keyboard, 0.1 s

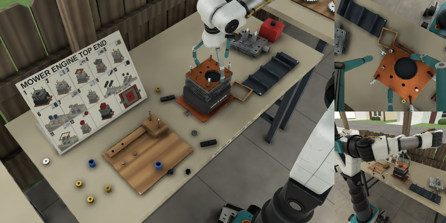R 186 851 896, 17 97 15, -71 22 -67, 119, tips 0 -60 200, 60 34 200, -59 35 199. Base. Camera 1024, 0 79 62, 100 0 0

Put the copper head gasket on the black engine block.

> x38 thumb 0 -5 0 index 5 3 1 middle -5 2 2
